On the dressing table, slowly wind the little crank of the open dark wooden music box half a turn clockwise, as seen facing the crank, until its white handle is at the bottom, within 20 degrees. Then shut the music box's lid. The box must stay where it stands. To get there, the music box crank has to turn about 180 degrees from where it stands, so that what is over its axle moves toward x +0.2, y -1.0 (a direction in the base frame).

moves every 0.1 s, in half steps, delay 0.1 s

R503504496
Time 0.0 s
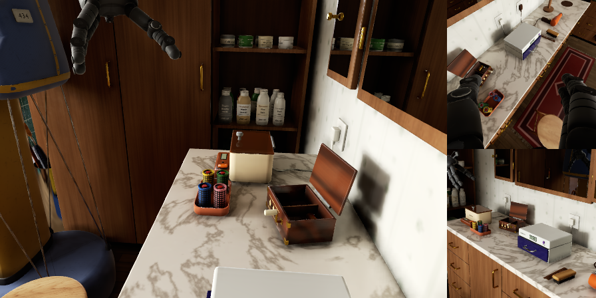C522 R455514402538573443413506450152t500408677i515590678m485590678e368383389

R504508498
R504516498e495500507
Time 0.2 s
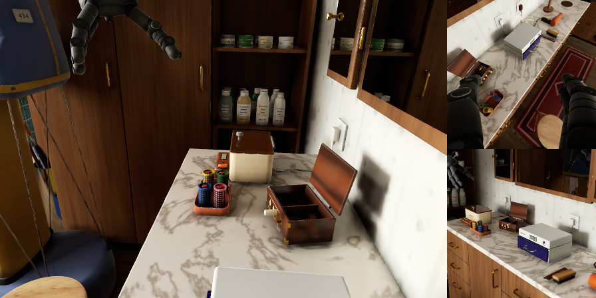C522 R456514402538573443413506450152t500408677i515590678m485590678e368384389

R504526498e493512508
R503536496e490524507
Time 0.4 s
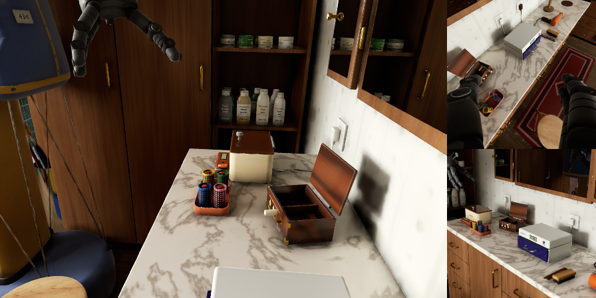C522 R456517402538573443413506450152t500408677i515590678m485590678e368386389

R503546496e493530508
R503556496e498536508
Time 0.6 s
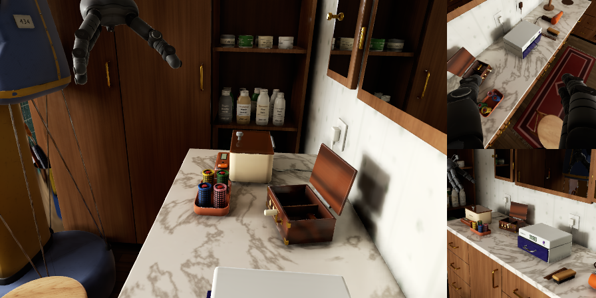C522 R456521401538573443413506450152t500408677i515590678m485590678e368390389

R504560498e502538508
R504554498e498534508
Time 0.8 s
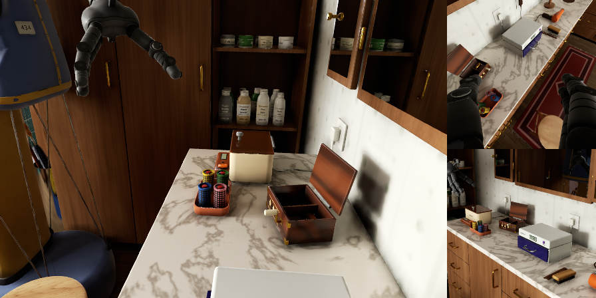C522 R456527401538573443413506450152t500408677i515590678m485590678e369396389

R502546499e493530508
R501546497e493532508
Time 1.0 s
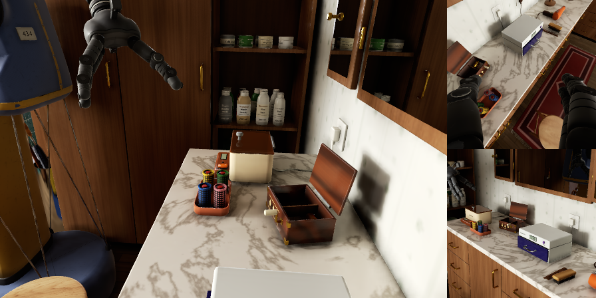C522 R456532402538573443413506450152t500408677i515590678m485590678e369400389

R501548497e495534507
R503548496e495532507
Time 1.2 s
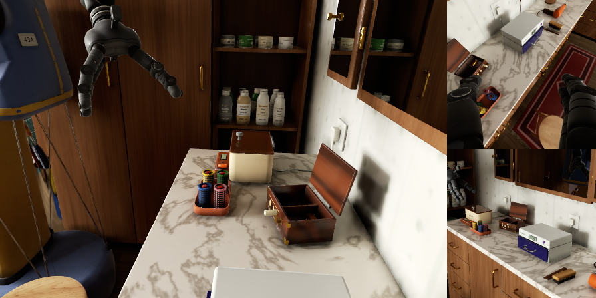C522 R456537401538573443413506450152t500408677i515590678m485590678e369405389

R504546498e493530508
R504548498e495532507
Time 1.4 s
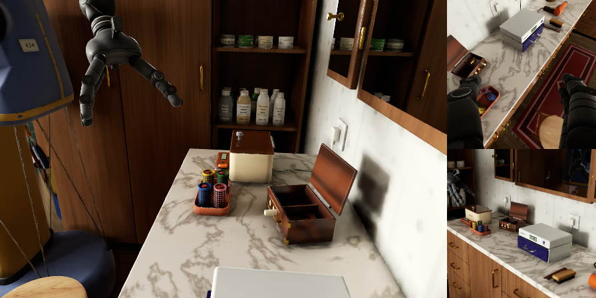C522 R456541401538573443413506450152t500408677i515590678m485590678e369409389

R502546499e492534506
R503548496e492534506
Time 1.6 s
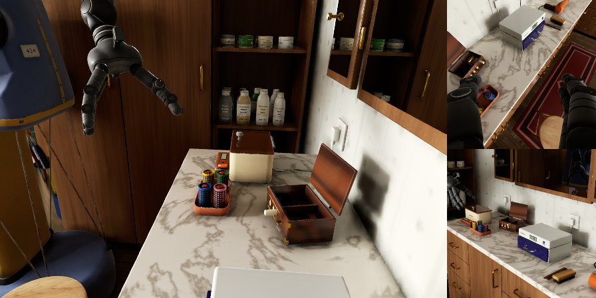C522 R456546402538573443413506450152t500408677i515590678m485590678e369414389

R503550496e495534507
R503548496e495532507
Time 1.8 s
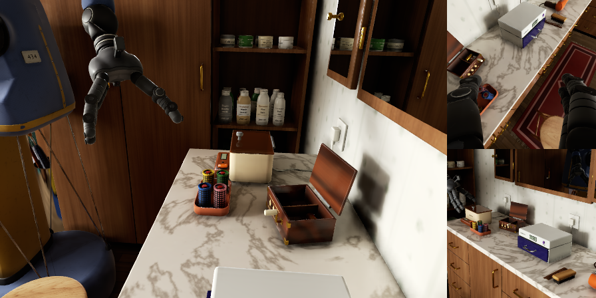C522 R456551401538573443413506450152t500408677i515590678m485590678e369419389

R502544499e493530508
R502546499e495532507
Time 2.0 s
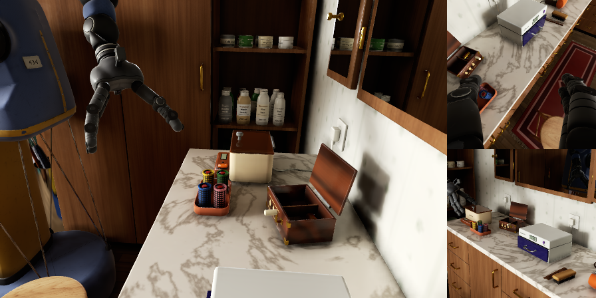C522 R456555401538573443413506450152t500408677i515590678m485590678e369423389

R502546499e495532507
R503544496e492530506
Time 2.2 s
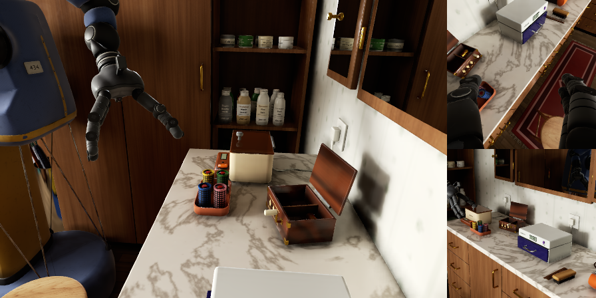C522 R456560402538573443413506450152t500408677i515590678m485590678e369428389

R503534496e486526508
R504524498e485516506
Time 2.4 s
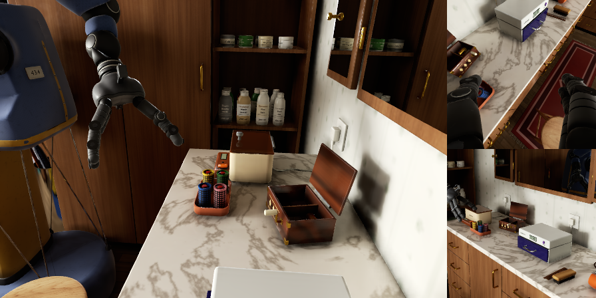C522 R456563401538573443413506450152t500408677i515590678m485590678e368432389

R502512499
hold
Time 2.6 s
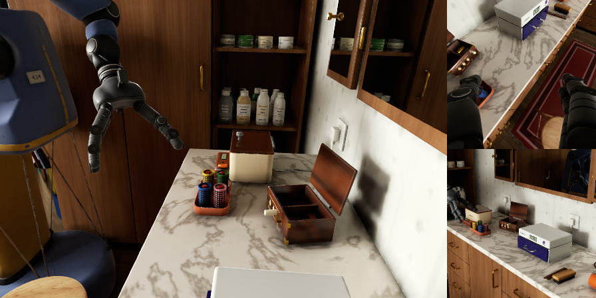C522 R456564401538573443413506450152t500408677i515590678m485590678e367433389

hold
hold
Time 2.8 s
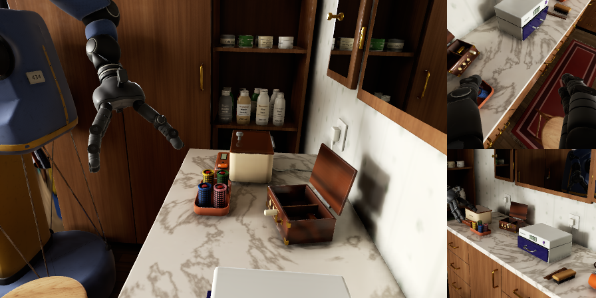C522 R456564402538573443413506450152t500408677i515590678m485590678e368433389

hold
R517504493506500494500t500504500i500496500m500496500
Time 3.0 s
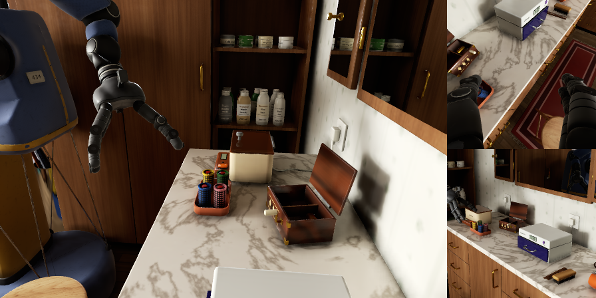C522 R456564402538573443413506450152t500408677i515590678m485590678e368433389

R536504490511502487500t500512500i500488500m500488500
R558506485523504479500
